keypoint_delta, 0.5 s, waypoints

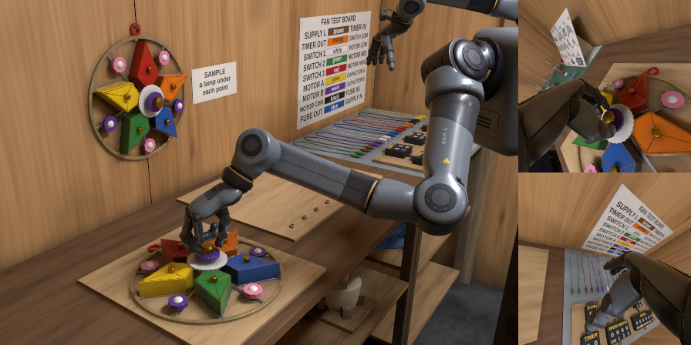R 384 242 1568, 0 100 0, -30 0 95, 96, tips 17 -13 122, 29 106 123, 6 107 125, -18 107 121. L -105 497 884, 0 100 -1, 92 0 38, 31, tips 17 -23 123, 26 -71 124, 6 -70 125, -13 -40 67. Base. Camera 586, 0 36 93, 100 0 0

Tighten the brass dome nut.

R500500500 L499502503462501512537500484t500492500i500507500m500506499r500500500 B500500500
